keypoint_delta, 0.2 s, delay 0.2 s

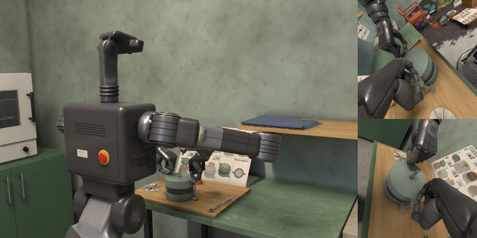R 60 490 1457, 0 100 0, -36 0 93, 2, tips 18 34 106, 18 57 108, 6 45 64, -10 42 57, -22 41 51. L -69 491 1546, 0 100 0, -80 0 60, 1, tips 18 -34 106, 21 -56 108, 6 -44 63, -10 -42 57, -22 -41 52. Base. Camera 595, 0 15 99, 100 2 0

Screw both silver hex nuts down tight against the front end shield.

R501498499487500504514500496t501510495i502489494m500500500r500500500l500501499 L500500497513500503488499496t501491495i500510494m500499499r500499499l500500500 B500500500
